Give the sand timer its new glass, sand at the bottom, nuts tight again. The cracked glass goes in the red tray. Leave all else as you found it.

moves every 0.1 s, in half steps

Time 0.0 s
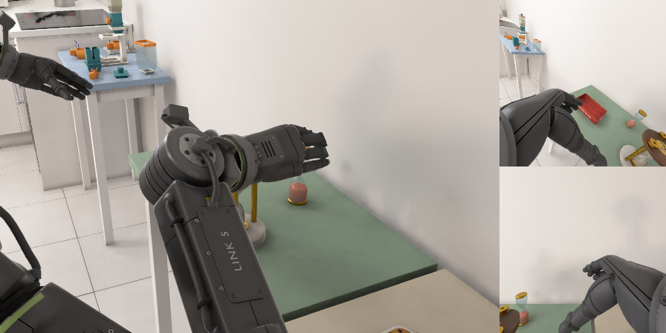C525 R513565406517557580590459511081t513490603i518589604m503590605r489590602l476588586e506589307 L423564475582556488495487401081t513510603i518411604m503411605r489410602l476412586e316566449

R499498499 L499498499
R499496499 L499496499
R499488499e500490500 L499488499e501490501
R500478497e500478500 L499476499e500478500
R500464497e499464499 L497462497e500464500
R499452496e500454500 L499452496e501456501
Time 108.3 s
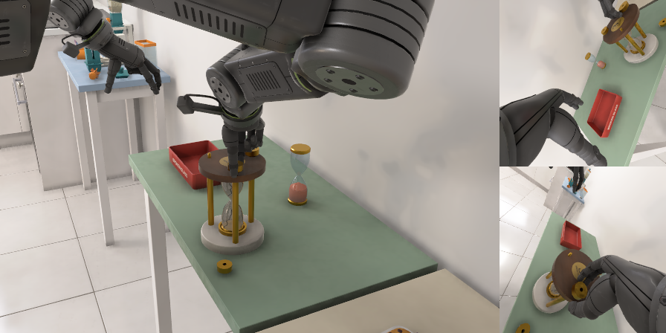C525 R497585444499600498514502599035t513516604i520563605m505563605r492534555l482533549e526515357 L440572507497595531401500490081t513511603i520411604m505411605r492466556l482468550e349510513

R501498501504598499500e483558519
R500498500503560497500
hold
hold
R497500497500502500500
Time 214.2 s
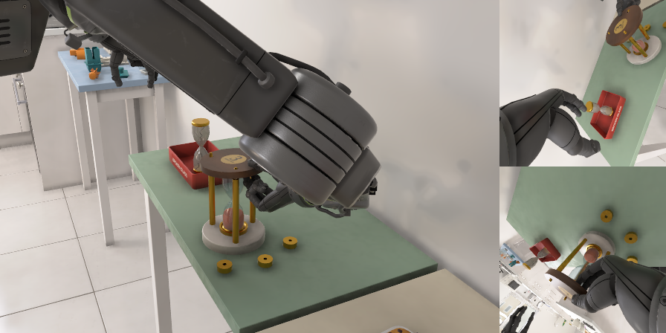C525 R504589447429474566482597518010t513527605i520550605m505549606r492534552l482533547e515537354 L442568508497595531400500490050t513493605i520429606m505430605r492466556l482468550e350508513

R499458499t501515496i499493498m500493497r500500498
R499462499t502515495m499493497r500500498l501501498
R500468497t502515495i499493498m499492497r500500498l500500498
Rt501512496i499494498m499493497r500500498l500500498
R497488497t501510497i499495498m500494497r500501498
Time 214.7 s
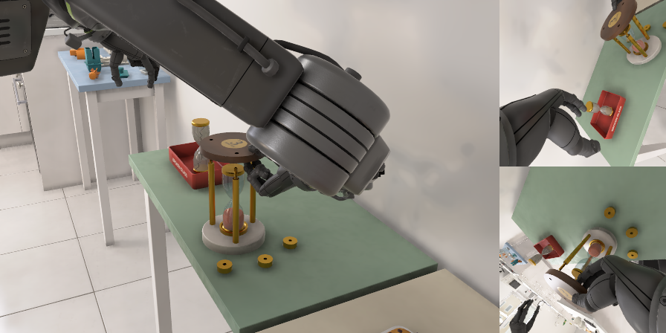C525 R504583447430475566482597518008t513528604i520549605m505549606r492534549l482534544e516533351 L442568508497595531401500490050t513493605i520429606m505430605r492466556l482468550e350508513

Rt501508498i499496499m500495498l500501499
Rt500507498m500496498r499501499
Rt500507498
Rt500506498i499497499m500497499l500500501
Rt500505498r500500501
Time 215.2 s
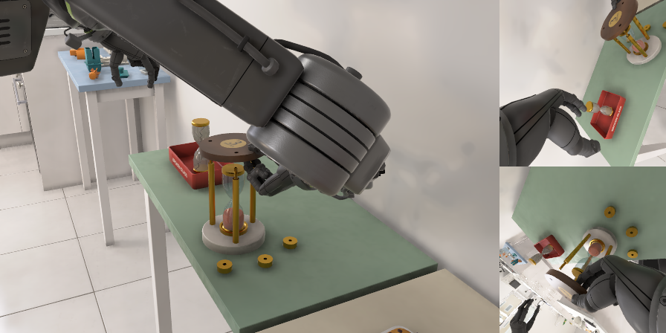C525 R504582447430474566482597518010t513527605i520550605m506549606r491535548l482534544e516533351 L442568508497595531400500490050t513493605i520429606m505430605r492466556l482468550e350508513

Rt500505499i500498499r500500502l500500502
Rt501508498i500497499m499496498
Rt501512496i499495498m499494497
Rt501513496i499494498r500501499l500500499
Rr500501498
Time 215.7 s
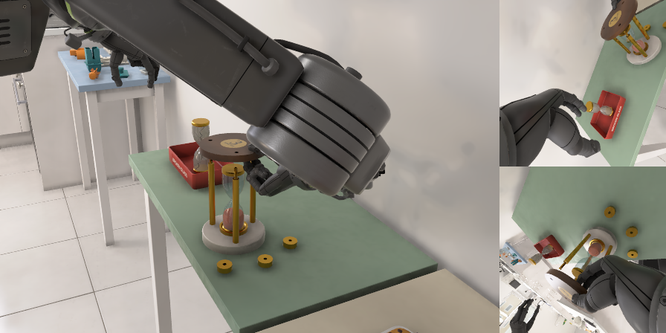C525 R504582447429474566482597518009t513528604i520549605m505549605r491536549l481534545e516533351 L442568508497595531400500490050t513493605i520429606m505430605r492466556l482468550e350508513

R499504499506500503500t501515495i499493498m500493497l500501498
R497514500511500506500r500500498
R497522500515500507500
R499522501t501514495e480534514
R499522499t501513496i498494498m499494498e483528511
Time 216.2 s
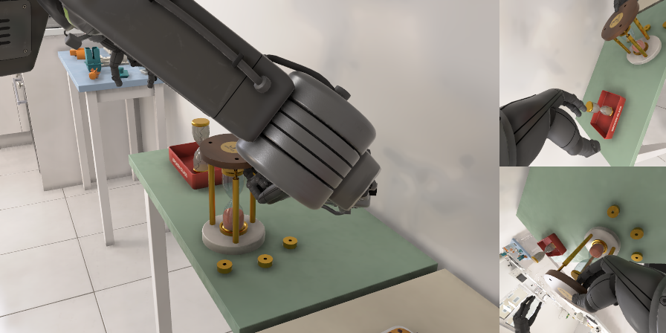C525 R504586447430468564479595525008t513528604i520549605m505549605r491536547l481535543e514537352 L442568508497595531400500490050t513493605i520429606m505430605r492466556l482468550e350508513

R499518499t501512496
R499520499t501511497i499495498
R497522500t501510497m500495498
R499522499
R499522499t500509497m500496498
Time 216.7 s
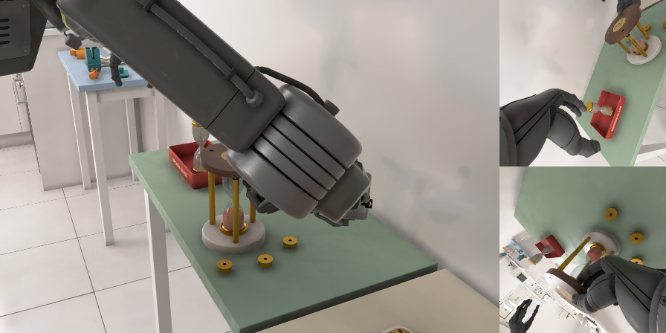C525 R504590447430467564479594525009t513528605i520549605m505549606r491536547l481535543e512541354 L442568508497595531400500490050t513493605i520429606m505430605r492466556l482468550e350508513

R499516499i499496499
R499510499500502500500
Rt501512497i499495499m500495498
Rt501513496i499494498m500494498
R499498499500500500500
Rt500511497i499495498m500496498
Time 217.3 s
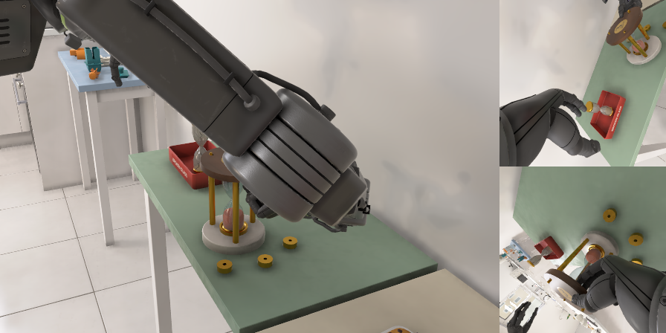C525 R504592447431467565479594525009t513527605i520549605m505548606r491536547l481535543e511542355 L442568508497595531400500490050t513493605i520429606m505430605r492466556l482468550e350508513

Rt500507498i500497499m500497499
Rt500502500i500499500m500499500
Rt500499500i500501500m500501500
Rm500501500
R502500496t500499500i500502500m500502500
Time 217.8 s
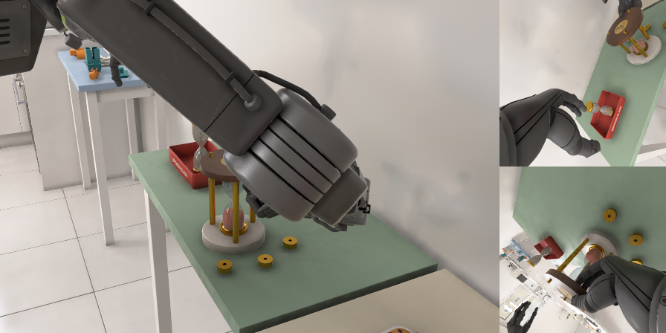C525 R504592447431467564479594525012t512525605i520550605m505550606r491536547l481535543e511542355 L442568508497595531400500490050t513493605i520429606m505430605r492466556l482468550e350508513

R515500483t500498500i500503500m500502500e493506496
R528500471501498499500t500495499i500506500m500507499r500499501l500500501
R533500465503494492500t500489499i500511500m500512500r500498503l500500502
R530500471505488482500t500486500i500514500m500515500r500499505l500499503
R520504481506482472500t500490500i500512500m500512500l501498505
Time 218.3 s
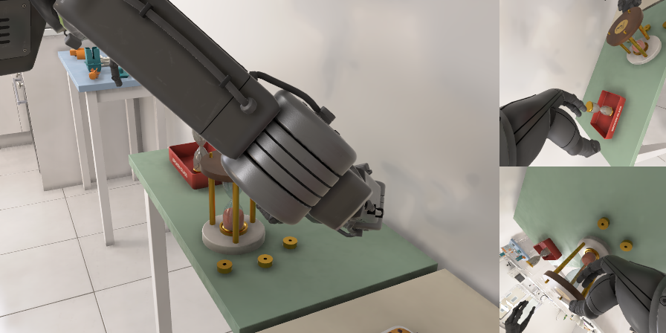C525 R509592442428469562482595526035t512515605i520562605m506562606r492534550l481535545e511542354 L442568508497595531400500490050t513493605i520429606m505430605r492466556l482468550e350508513

R513508488509478463500r500500502l501498503
R507516490512476461500r500500502l500500502
R504522490512474458500l500500501
R503528489512474458500r500500502l500500501
R502532487512474458500r500500502l501499502
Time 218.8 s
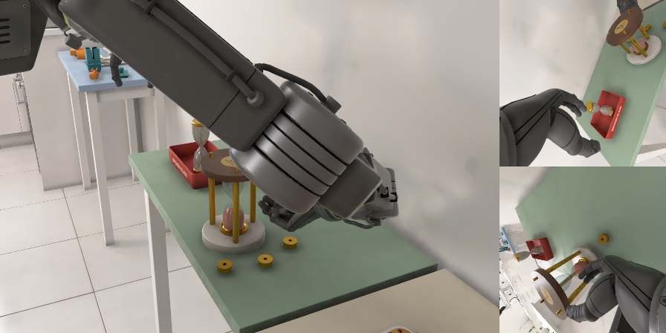C525 R510596440413487547503595532046t512510604i520569605m506569605r492534554l482533549e513540357 L442568508497595531400500490050t513493605i520429606m505430605r492466556l482468550e350508513

R500534489512474458500l501500501
R500534489510474458500l501500501
R499532490511474456500
R500530492511474456500
R499526493512474458500
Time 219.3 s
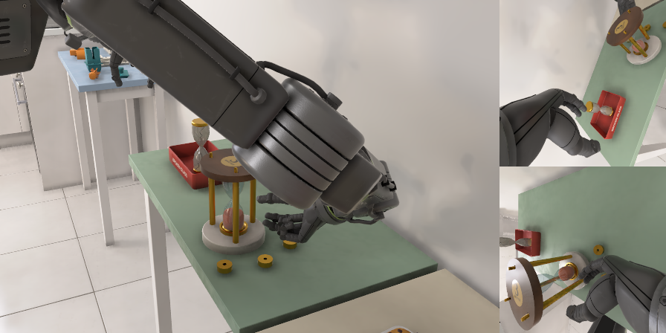C525 R510604437405512529524588542046t512510604i520569605m506569605r492534555l482533550e513540358 L442568508497595531400500490050t513493605i520429606m505430605r492466556l482468550e350508513

R499524493511474459500
R497520494512474458500
R497518494511474456500
R497514494511474456500
R497512494511474459500
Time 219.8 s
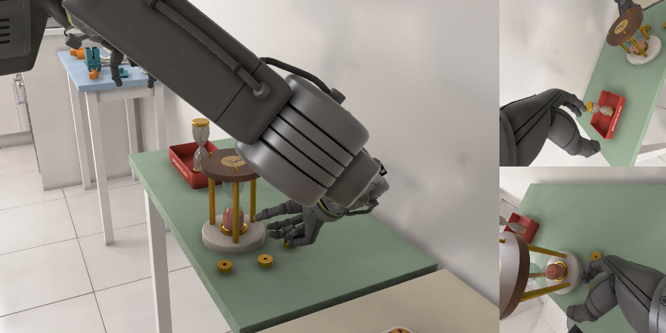C525 R511610435409539514540574554046t512510604i520569605m506569605r492534555l482533550e514539357 L442568508497595531400500490050t513493605i520429606m505430605r492466556l482468550e350508513

R496512496511474459500e509484492
R496510496512474458500
R496510496512474458500
R496508496512474458500
R496508496512474458500
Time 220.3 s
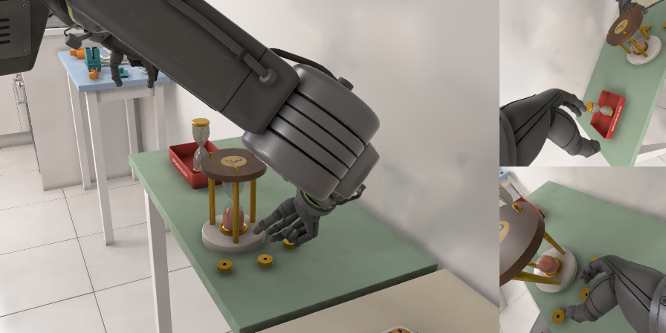C525 R510613434423564502547556568046t512510604i520569605m506569605r492534555l482533550e516536354 L442568508497595531400500490050t513493605i520429606m505430605r492466556l482468550e350508513

R494508494511474456500
R494508497512474458500
R493508496511474459500
R493508496511474459500
R493508496511474459500
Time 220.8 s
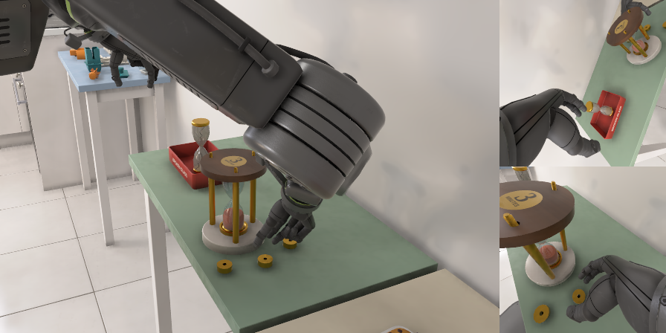C525 R510616434446584495547535581046t512510604i520569605m506569605r492534555l482533550e516534351 L442568508497595531400500490050t513493605i520429606m505430605r492466556l482468550e350508513

R493510496512474458500
R493510496512474458500
R493510496512474458500
R493510496512474458500
R493510496511474456500
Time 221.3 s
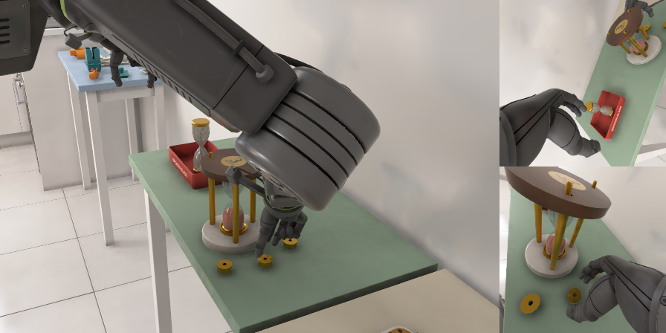C525 R510618433474596495538515591046t512510604i520569605m506569605r492534555l482533550e514536348 L442568508497595531400500490050t513493605i520429606m505430605r492466556l482468550e350508513

R493512496512474458500
R493512496509476463500
R496510496508482470500
R497506497505488482500
hold
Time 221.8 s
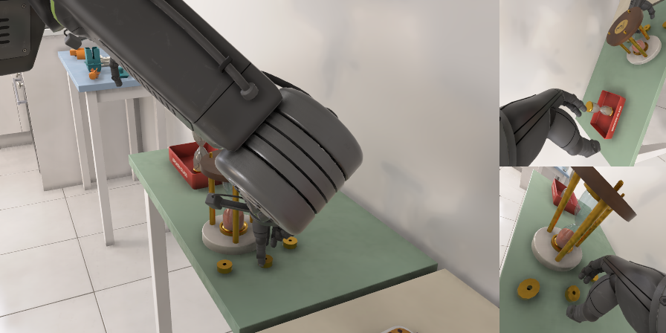C525 R510621432498600499526501597046t512510604i520569605m506569605r492534555l482533550e510539345 L442568508497595531400500490050t513493605i520429606m505430605r492466556l482468550e350508513

hold
hold
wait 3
R499506501t500505500i500495500m500495500
R498516504
R498522504t500505500i500495500m500495500
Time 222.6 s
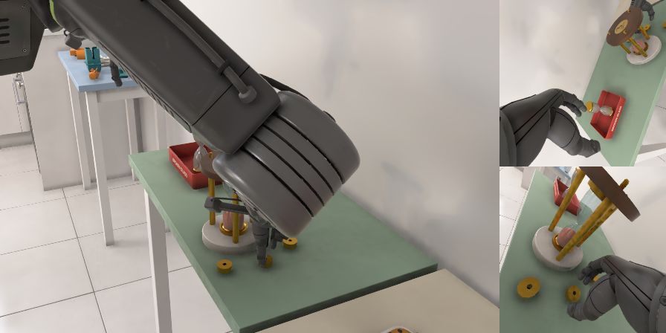C525 R510622433500600500525500597040t512513604i520565605m506565605r492534555l482533550e510540346 L442568508497595531400500490050t513493605i520429606m505430605r492466556l482468550e350508513

R499524501t500504500i500495500m500495500
R499520499t500504500i500495500m500495500
R499514499t500504500i500495500m500495500
Rt500504500i500495500m500495500
Rt500504500i500495500m500495500
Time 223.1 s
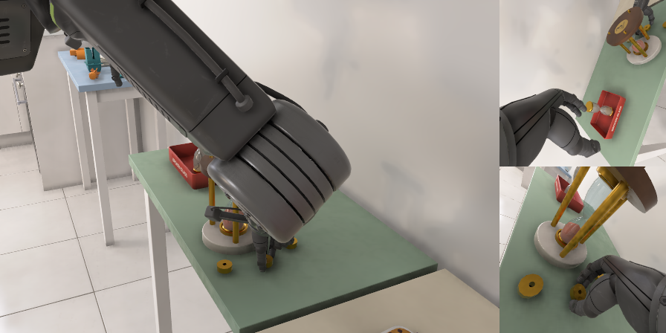C525 R510626433500600500525500597026t513519605i520558605m506558605r492534555l482533550e509542347 L442568508497595531400500490050t513493605i520429606m505430605r492466556l482468550e350508513

Rt500504500i500495500m500495500
R499500499t500502500i500494500m500494500
Rt500504499i500498499m500498499
Rt501511498i499497499m500497498r500500499l500500498
Rt502518495i499495498m499495497r500500497
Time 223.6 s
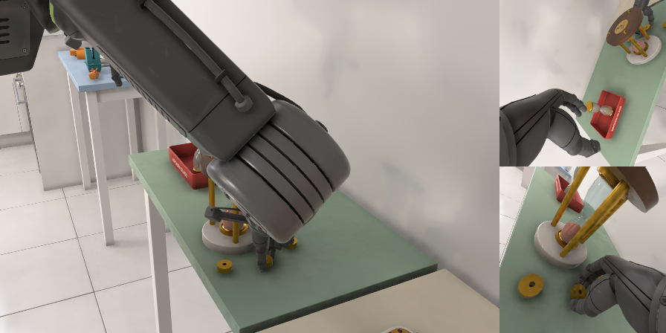C525 R510626433500600500525500597021t512520605i520554605m506554605r492534555l482533550e508542347 L442568508497595531401500490050t513493605i520429606m505430605r492466556l482468550e350508513

R499496499t502518495i499493498m499493497l500500498
R500482497500494500500i499491497m499491497r500500498l501500498
R500464497501486499500r500500498l501500498
R502440496501472499500r500500498
R502424496500460500500t501517495r500500498l500500498
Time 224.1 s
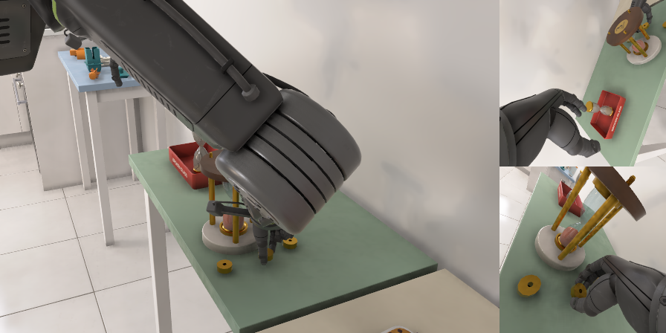C525 R510621433500600500518500598019t513522604i521554605m504554605r492534551l483533547e511539346 L442568508497595531400500490050t513493605i520429606m505430605r492466556l482468550e350508513

R503414494500454500500
R503412494500452500500r500500498l500500498
R502412493500450500500e548406510
R500416494499450501500
R496422496499450501500r500501499l500501499
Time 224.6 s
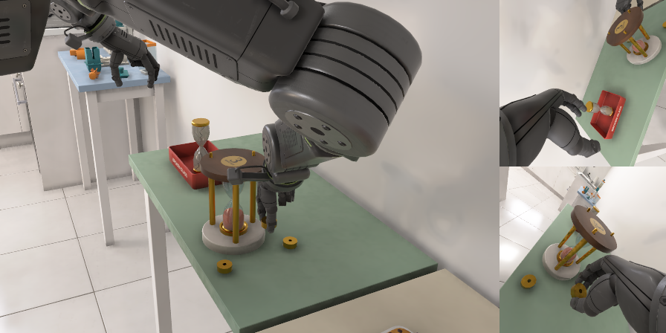C525 R511604432501600500484500599019t512522604i521554605m504554605r492534549l482533544e521521347 L442568508497595531401500490050t513493605i520429606m505430605r492466556l482468550e350508513

R493428496500450503500
R487434498501450501500
R484440501501448501500
R480446505500448500500r500501499l500501499
R477452508499450501500
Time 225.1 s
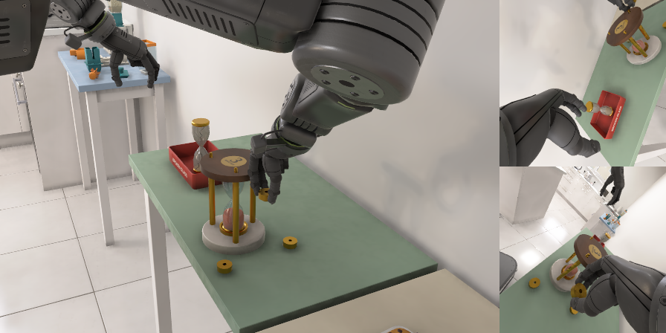C525 R509591432500600500451500587019t512522604i521554605m504554605r492535548l482534543e524512348 L442568508497595531400500490050t513493605i520429606m505430605r492466556l482468550e350508513

R474456513499450501500
R473462515499450501500
R473466518500450500500
R473470521500450500500
R474474522500452500500
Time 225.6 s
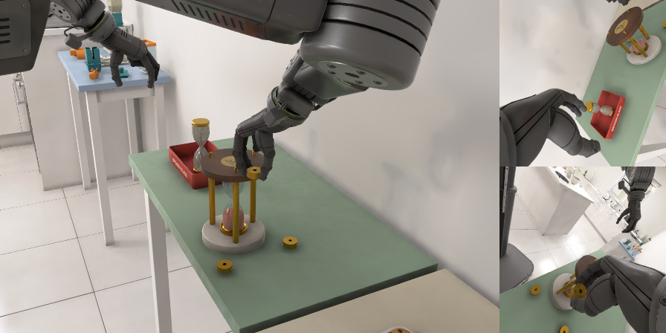C525 R504584435500600500423500564019t512522604i521554605m504554605r492536547l482535543e526512354 L442568508497595531400500490050t513493605i520429606m505430605r492466556l482468550e350508513

R473478523500452500500
R477480525500452500500e507502560
R478482524500450500500e506502561
R481486521500450500500e504502562
R485488519500450500500e501504562
